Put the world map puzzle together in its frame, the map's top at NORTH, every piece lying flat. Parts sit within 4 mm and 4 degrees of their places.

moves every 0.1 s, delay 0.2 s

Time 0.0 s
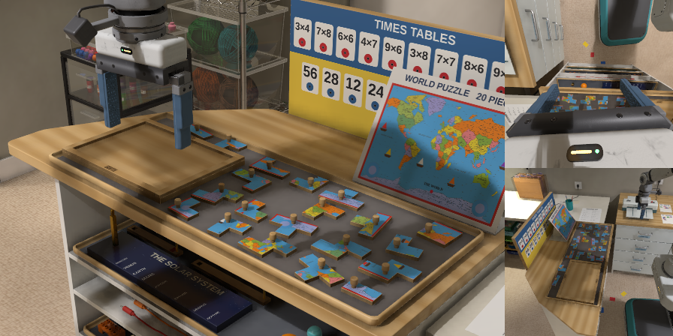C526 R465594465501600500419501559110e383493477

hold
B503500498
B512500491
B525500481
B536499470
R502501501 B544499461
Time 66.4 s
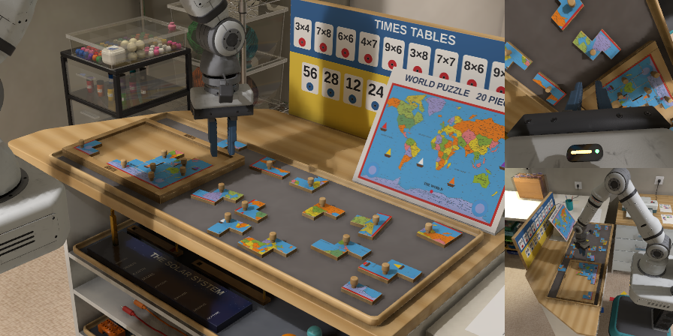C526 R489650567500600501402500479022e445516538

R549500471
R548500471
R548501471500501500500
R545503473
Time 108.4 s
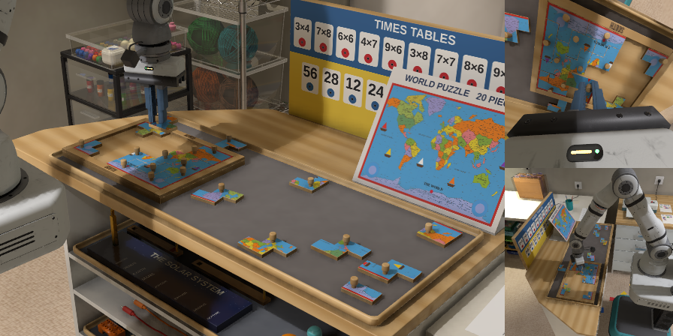C526 R448642598500600499405501531011e418508552

R465506543
R469510538
R476512531
R483513522500501500500
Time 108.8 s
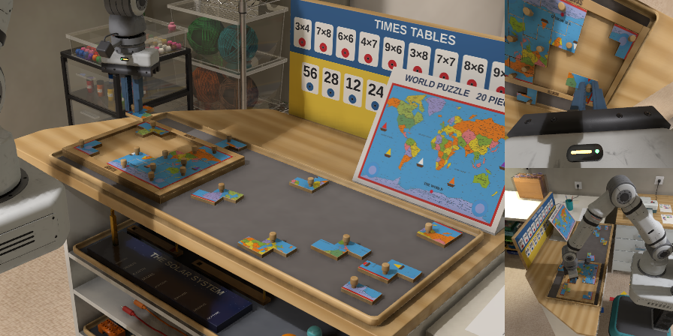C526 R434644615500600500405500531011e412513562

R489510513
hold
R499501501
hold
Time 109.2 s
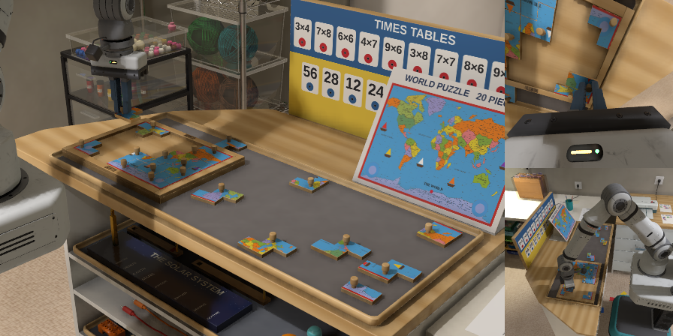C526 R429648622500600499405500532011e410517567

hold
R500509500
R500518500
R500523501
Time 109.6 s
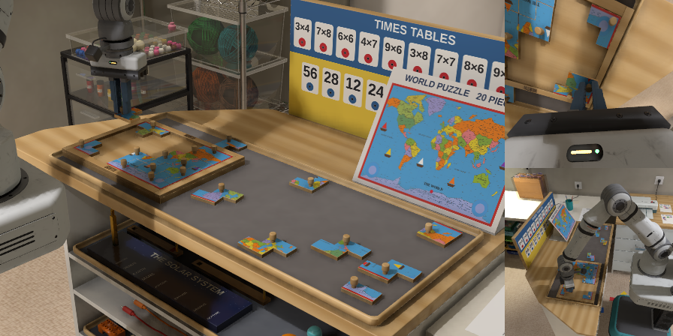C526 R429649621500600500405500532011e410517568

R500520501
R500515500501500500500
R500511500
R500506501
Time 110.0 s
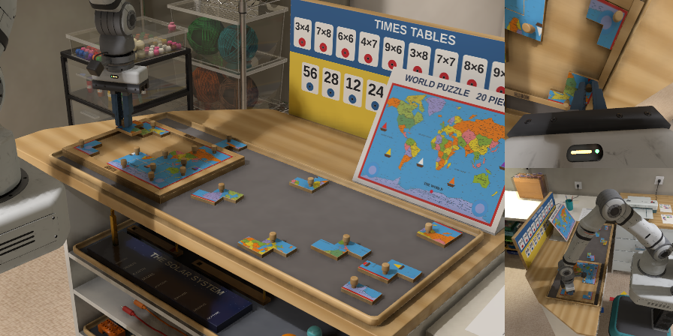C526 R429657622500600500405500532011e412522573

R499502502
R499500502
R500500501
hold
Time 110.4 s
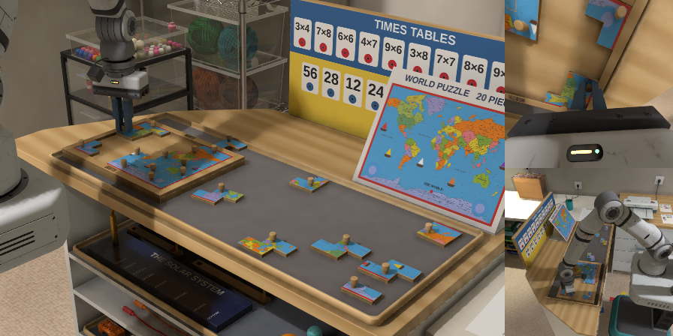C526 R429659622500600500405500532011e412523574

R500500501
hold
hold
R500500501500500500511
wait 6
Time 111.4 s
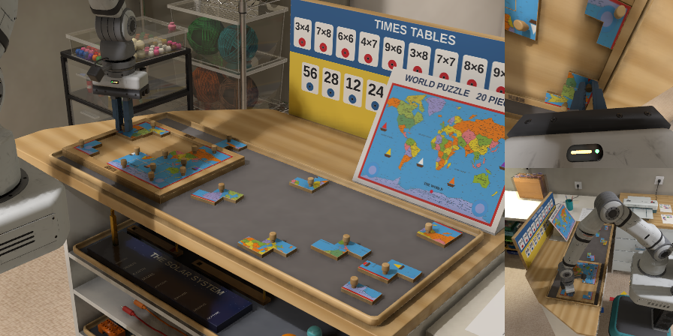C526 R429659623500600500405500532014e412523574

hold
R500494499
R500485500
R502479497
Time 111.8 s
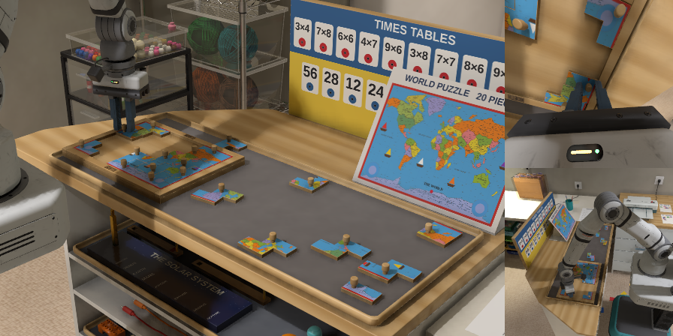C526 R429659623500600500405500532022e412523574

R506480493
R513485486
R520490478
R528495469
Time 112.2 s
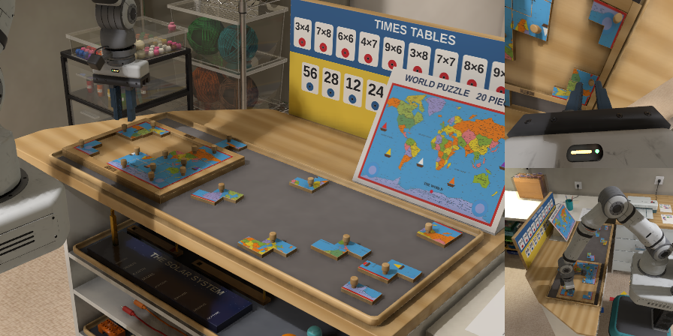C526 R431651620500600500405500532022e412518568

R535498461
R540500456
R541500455
R541500455
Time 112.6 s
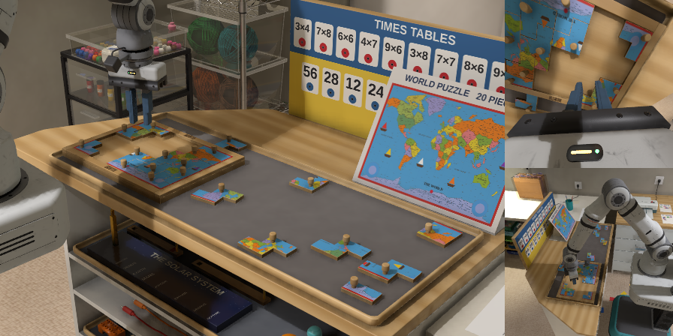C526 R445650605500600500405500532022e419514560

R541500456500501500500
R541499456
R541499455
R540500455
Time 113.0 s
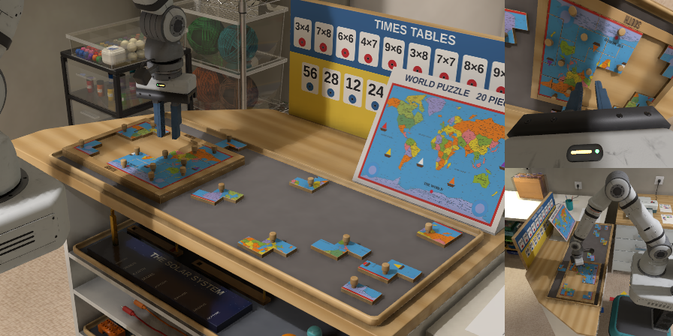C526 R461650587499600501406499533022e429512551

R540500455
R541500456
R541500456
R541500456
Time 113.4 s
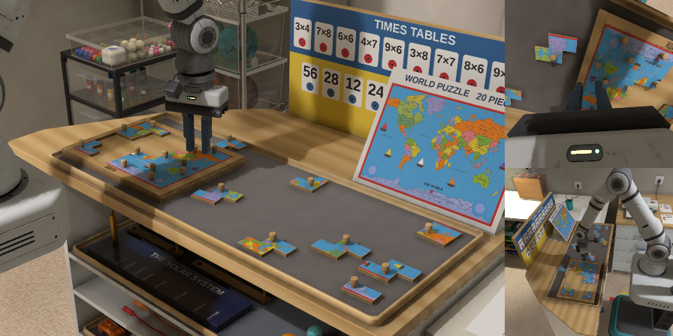C526 R477650569499600501406499533022e438512541

R541500455499501499500
R541500455
R541500455
R541500456
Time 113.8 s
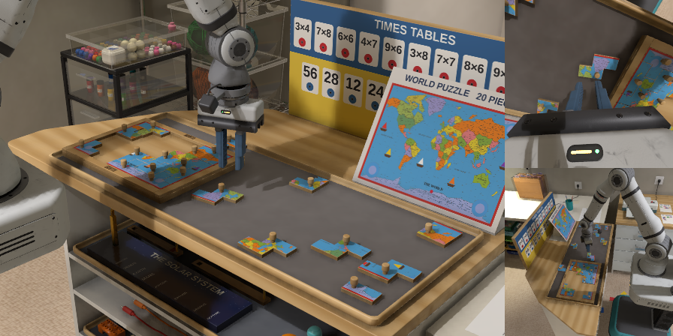C526 R493650551500600500406500534022e446513531

R541500456
R541500456
R541500455
R541500455500501500500
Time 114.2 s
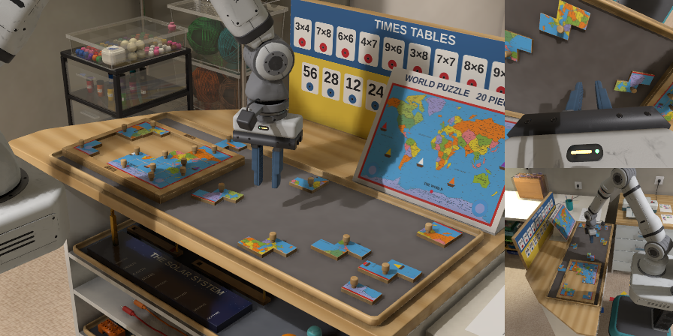C526 R509650533500600500406500534022e454517521

R541500456
R541500456
R541500456
R540501455
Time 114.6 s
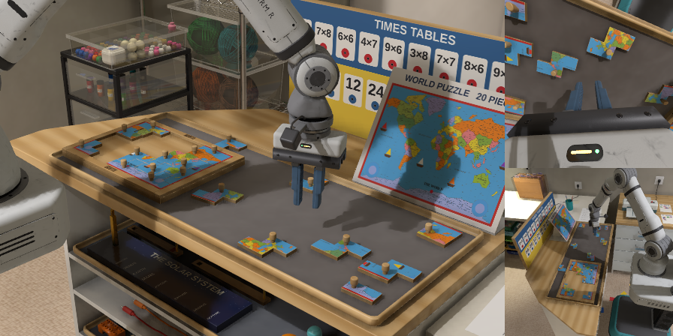C526 R526650515500600500406499534022e462523511

R540501455
R538503458
R534505463
R527507471
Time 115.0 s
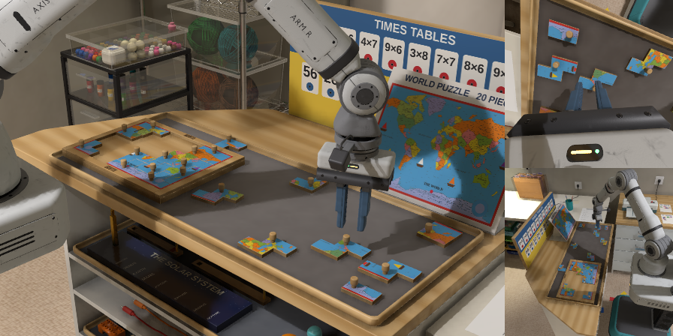C526 R541650497500600500406499534022e470532501

R519507479500501499500
R511505488
R505502495
hold
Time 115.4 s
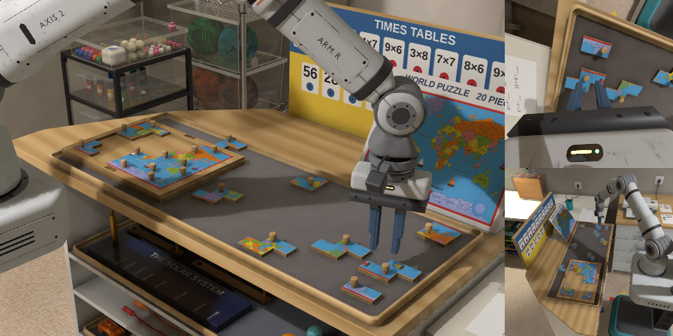C526 R550653488500600500406500535022e475540496

hold
R499500500
R499501500
R499505500
R499510501
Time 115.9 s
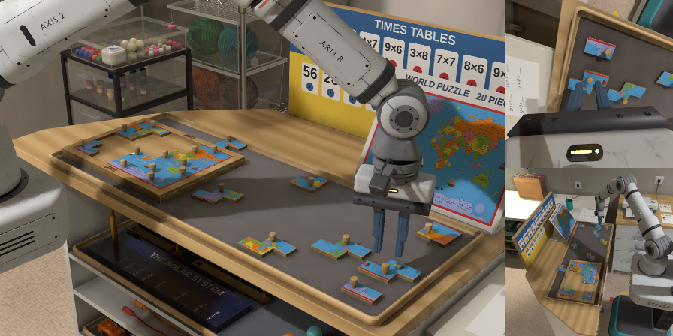C526 R550653488500600500406500535022e475540496

R499516501
R500518500
R500516500
R500512500
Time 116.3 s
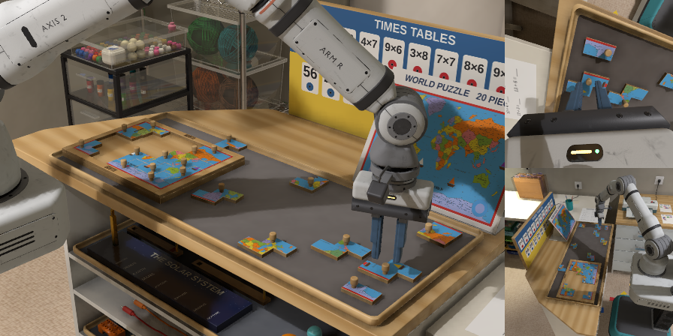C526 R550658488500600500406500535022e477543496

hold
R500502500
hold
R499500500500500500485
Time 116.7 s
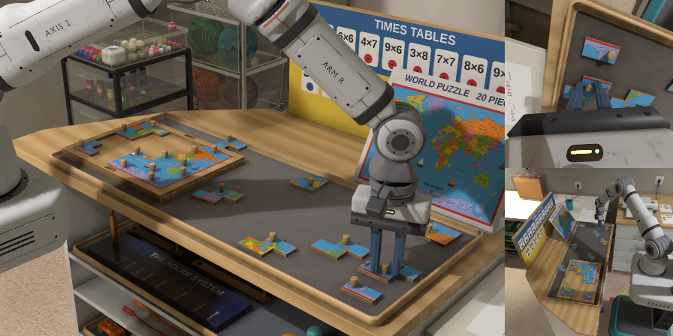C526 R550662488500600500406500535022e478545496

hold
hold
hold
hold
hold
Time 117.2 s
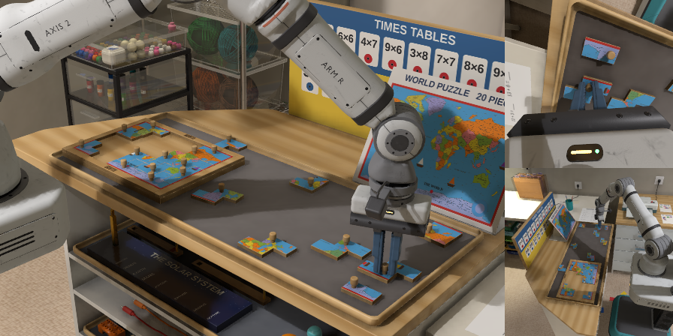C526 R550662488500600500406500535010e478545496

R500494500
R500485500
R498474502500501500500
R494467506500503500500
R486467513500506501500
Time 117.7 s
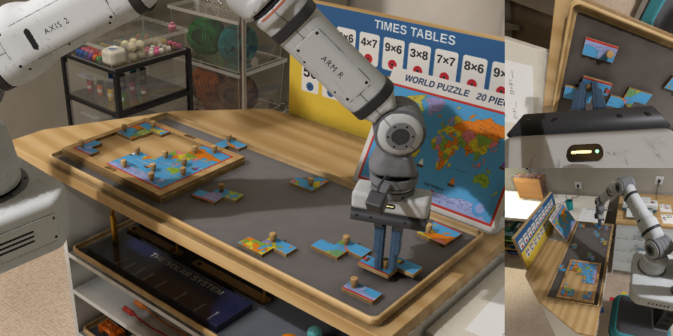C526 R550657488500600500407500536010e476542496

R478470520500510501500
R469477528500512500500
R462482535500514500500
R458489540500514501500
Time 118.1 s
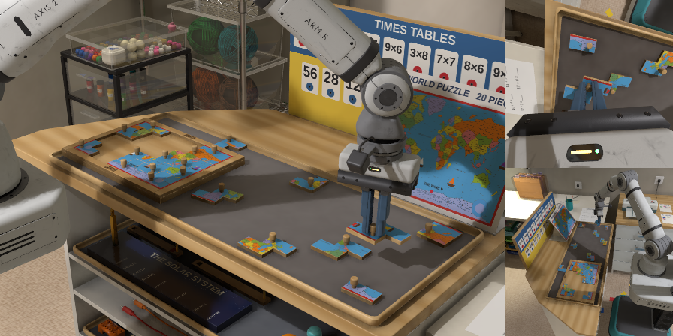C526 R542645496500600500411500547010e468530501

R457495541500514501500
R456499541500514501500
R456500541500515500500
R456499541500515500500
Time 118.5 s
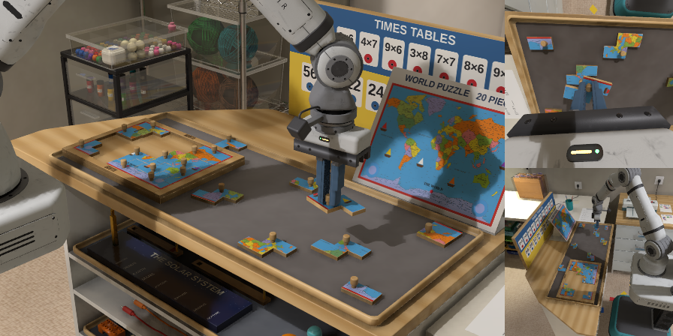C526 R525642512500600500422500563010e458519509

R456500541500514500500
R457500540501514501500
R457500540501514501500
R457499541500515501500
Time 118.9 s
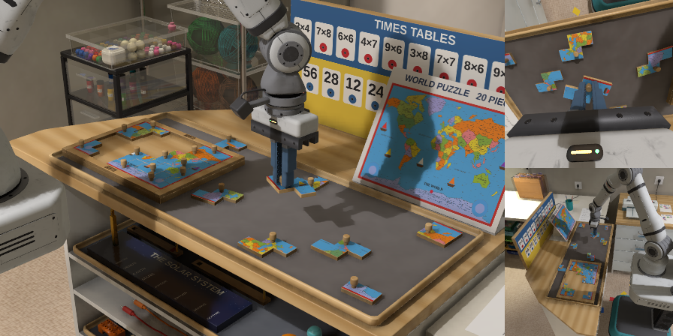C526 R507642529501600500437501577010e449512517

R456499541500515500500
R456500541500515500500
R457500540501514500500
R457500541501514500500
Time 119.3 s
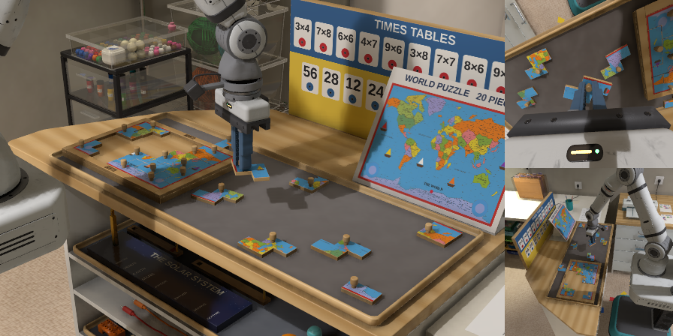C526 R490642545501600499454501589010e440508526

R457499541501514500500
R456500541500515501500
R457500541500515501500
R457500541500514501500
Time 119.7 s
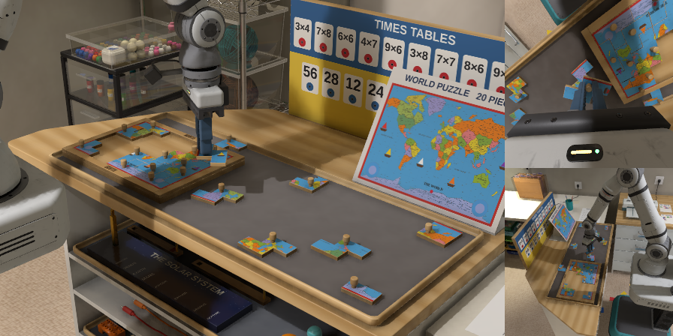C526 R473642562501600500473501596010e431505534

R457499541501514500500
R456500541501514500500
R456500541501515500500
R457500542500515501500
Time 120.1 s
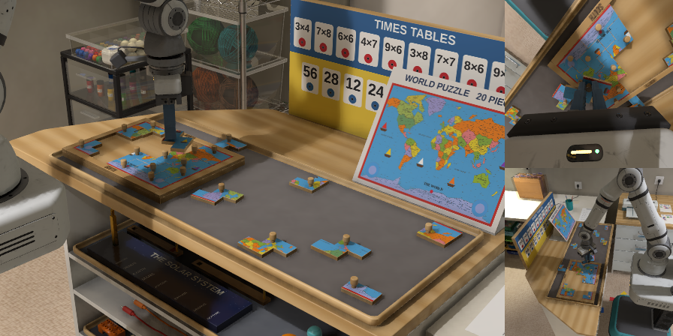C526 R455642578501600500493500600010e422505542

R457500542500515501500
R457501542500514501500
R457502542501514500500
R459505540501514500500
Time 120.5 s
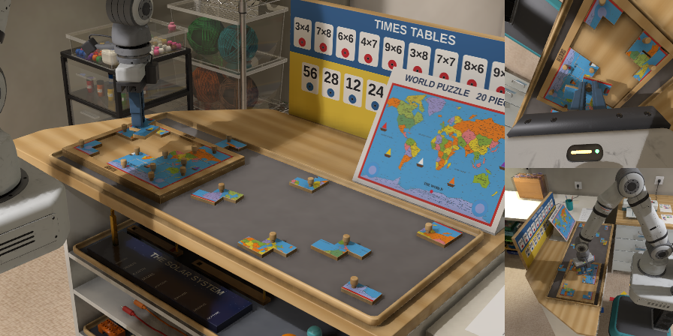C526 R438642595500600499513501599010e413506550

R463510535501515500500
R471513528500513501500
R480513520500510501500
R489509512500506501500
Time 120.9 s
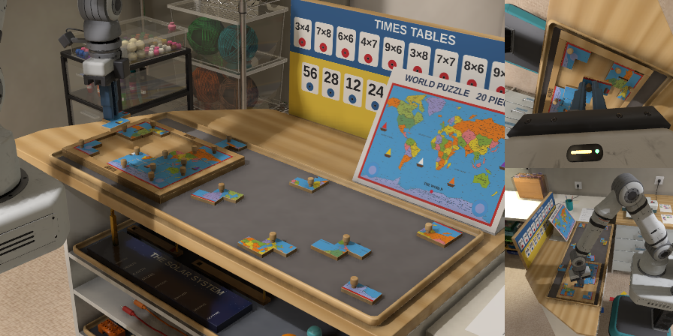C526 R423646609501600500532500595010e407510560

R495504506501503500500
hold
hold
hold
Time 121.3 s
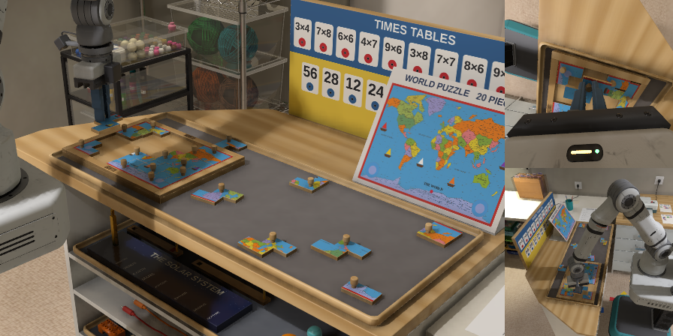C526 R420648612500600500538500593010e406512563

R500510500
R499518500500499500500
R499521500
R500516500
R500511499
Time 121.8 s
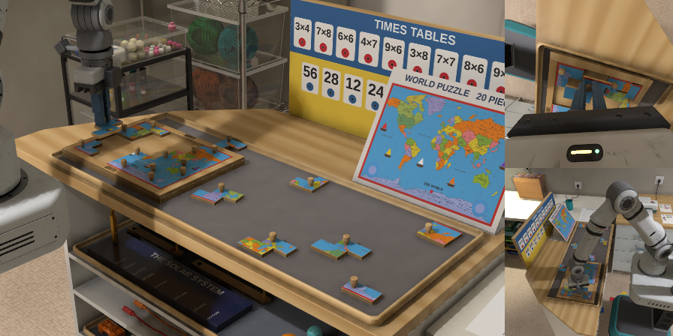C526 R420653612500600500537500593010e407515567

R500508500
R500505500
R500504500
R500503500
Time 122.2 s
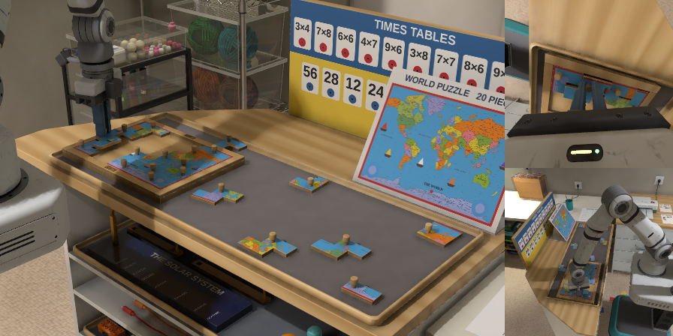C526 R420657612500600500537500593010e407517569

R500503500
R499502500
R497501500
hold
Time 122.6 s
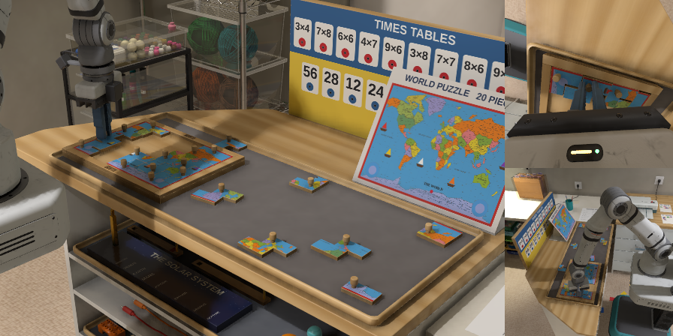C526 R420659612500600500537500593010e407518570

R498500500
hold
hold
R499501500500501500512
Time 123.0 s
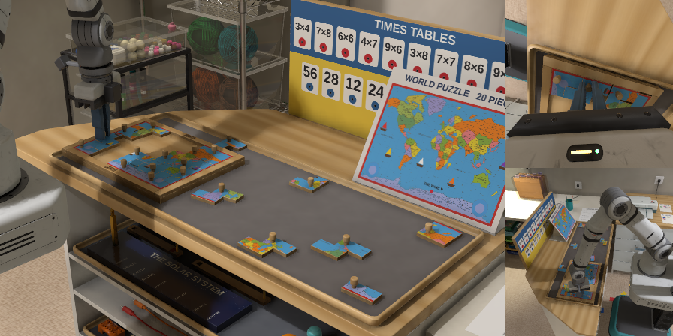C526 R419659612500600500537500593010e407518570

hold
hold
hold
hold
hold
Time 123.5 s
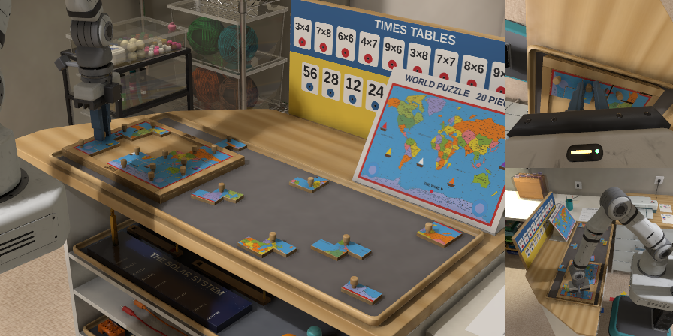C526 R419659612500600500538500593022e407518570

R500494500
R500485500
R503479497
R507480494500501500500
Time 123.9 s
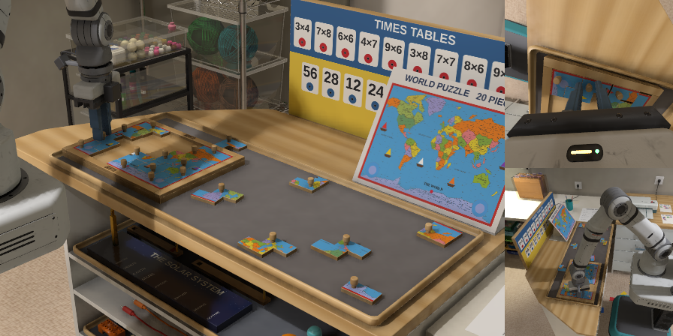C526 R419657612500600500538500593022e407517569

R515485488500503500500
R523490481500506500500
R533494472500507500500
R541498466500508500500
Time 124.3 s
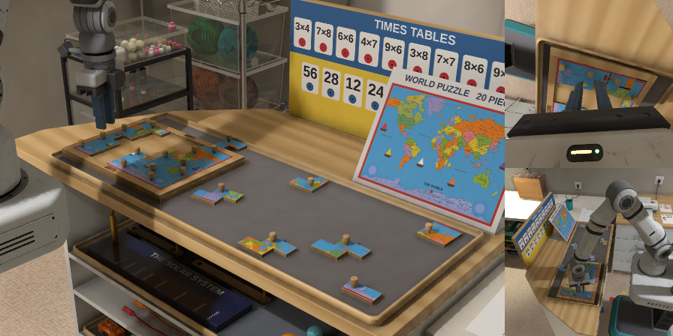C526 R424650608500600500541500591022e409512562

R546499462500508500500
R547500461499508500500
R547500461499507500500
R547500461500507500500
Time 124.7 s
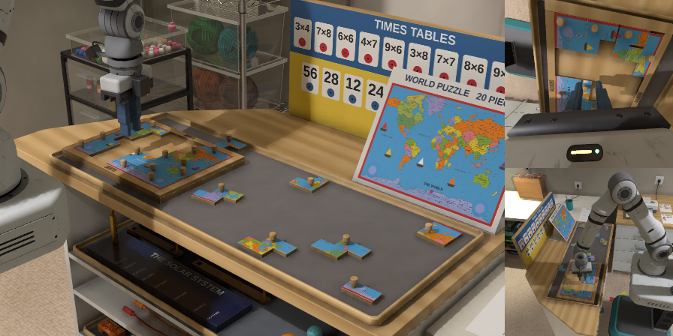C526 R442650593500600500551500586022e418510554

R548500461500508499500
R548500460499508499500
R548500461499508499500
R547501461500508500500
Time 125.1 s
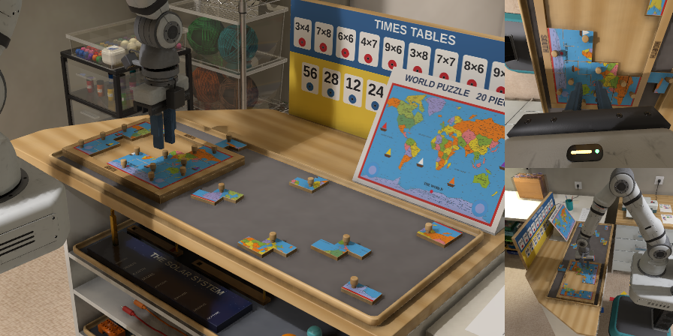C526 R460650577500600500560500580022e429509546

R544503463500508500500
R540506468499508500500
R532507475499507499500
R523507482499505499500
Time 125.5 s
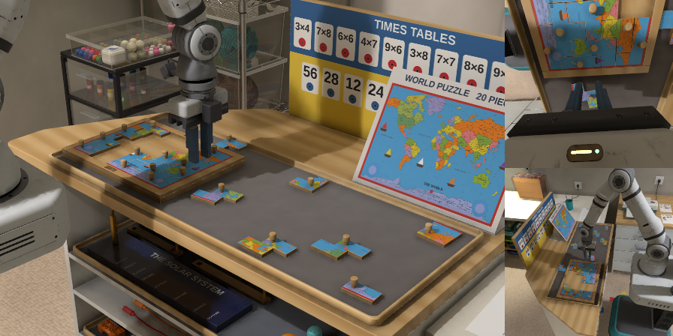C526 R478651562499600500569500573022e439511537

R513505488500503499500
R506503495
hold
hold
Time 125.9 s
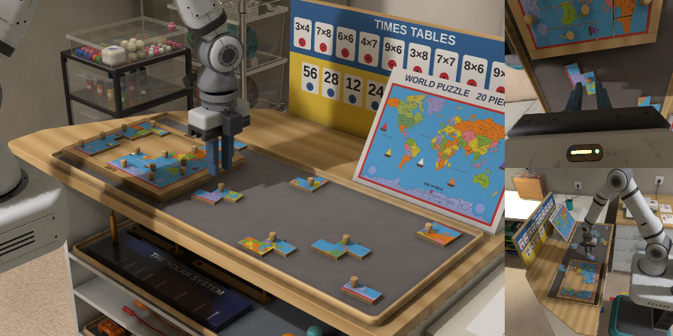C526 R484653557500600500572500569022e444513535

hold
R501504500
R501510500
R500517499
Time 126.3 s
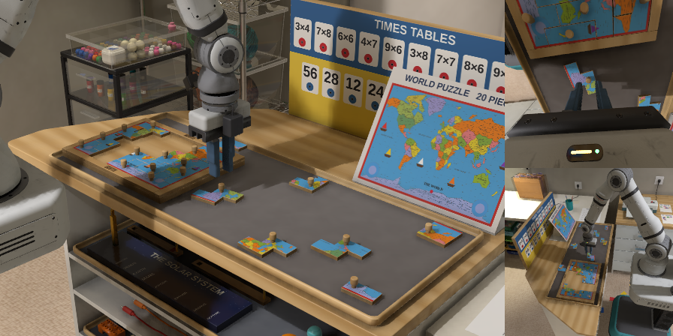C526 R484654557500600500572500569022e444514535

R500519499
R500516500
R500511500500500500484
R500506500
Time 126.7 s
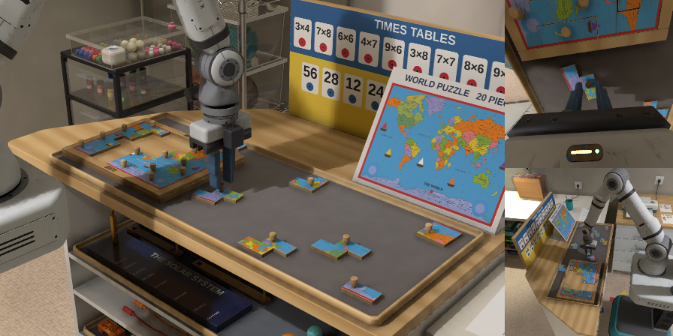C526 R485660557500600500572500569022e449518538

hold
R500500500
R499498500
R499490500
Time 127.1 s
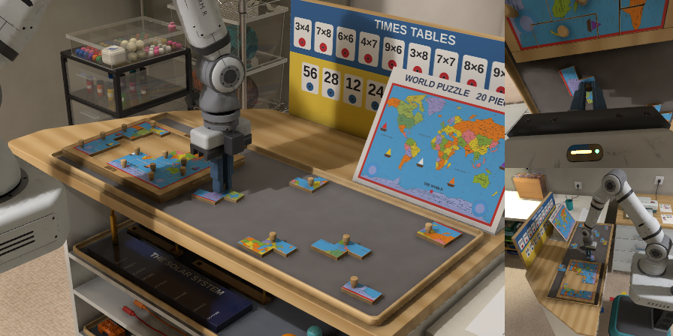C526 R485662557500600500572500569011e450519538

R500480500
R499470502500496500500
R497466504500491500500
R494468509500483500500
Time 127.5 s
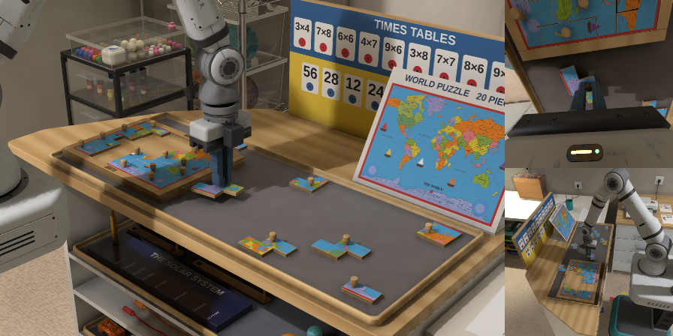C526 R484655557500600500571500570010e445515536

R492474513500476500500
R490480517500471501500
R488486520500470501500
R486492521500469500500
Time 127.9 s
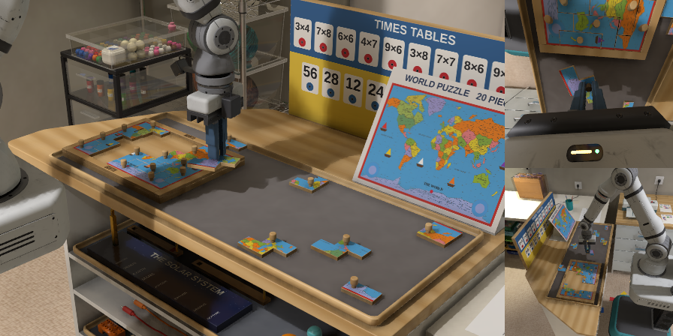C526 R481644562500600500547500588010e437509534

R486498521500469500500
R486500521500469500500
R487500521500469500500
R486500521500469500500
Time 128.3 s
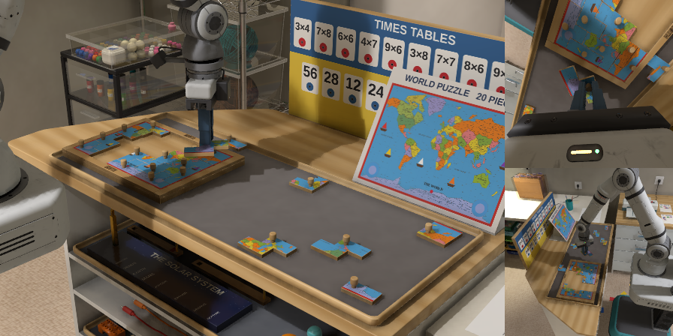C526 R476642570500600500506500600010e433508538

R486500521500469501500
R486500521500470501500
R487500521501470500500
R487500521501469500500
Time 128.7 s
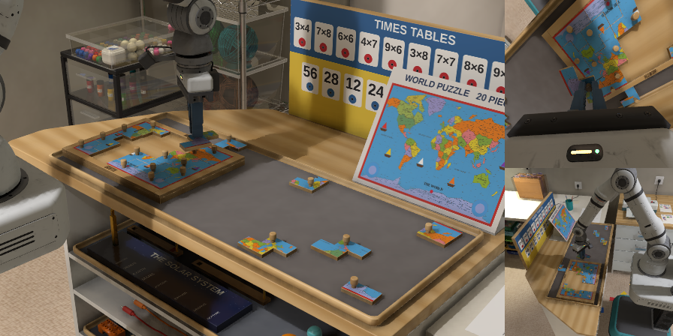C526 R471642579500600499463501593010e430508542

R487499521500469500500
R486499521500469500500
R486500521500469500500
R486500521501469501500
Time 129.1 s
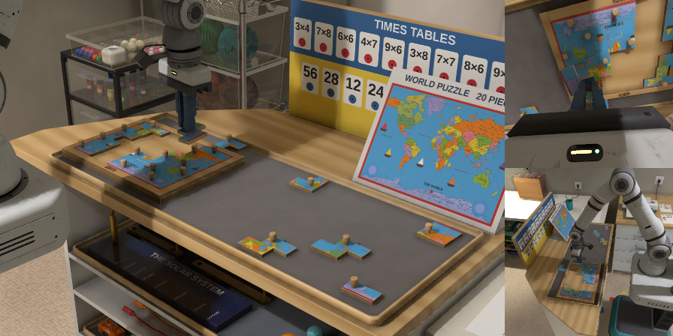C526 R465642587500600500427501569010e427509547

R487500521500469501500
R486500521500469500500
R486500521500470500500
R487500521501470500500
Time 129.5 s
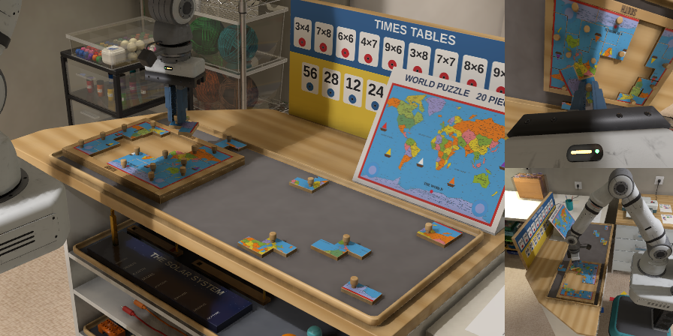C526 R460642596500600500405500532010e425510551

R487500521501469500500
R487501521501469500500
R486503521500469500500
R487508519500469500500
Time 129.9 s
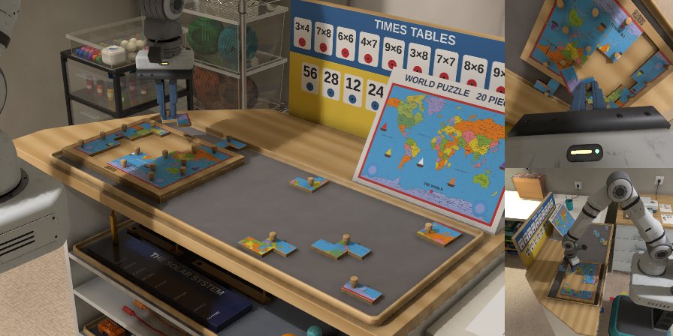C526 R455642605500600500401500489010e422512555

R490511516500470500500
R493512511500475500500
R495511508500482500500
R497507504501490500500
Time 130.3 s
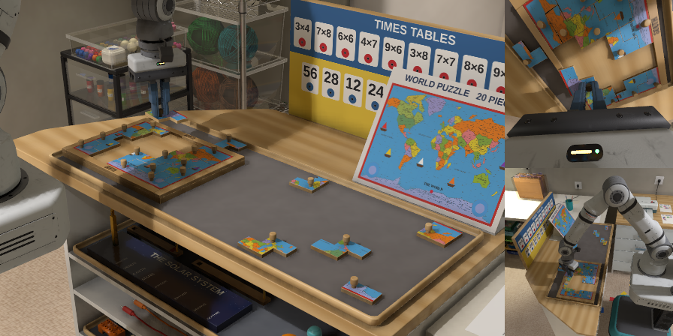C526 R450646611500600500413500451010e421515561

hold
R500500499
hold
hold
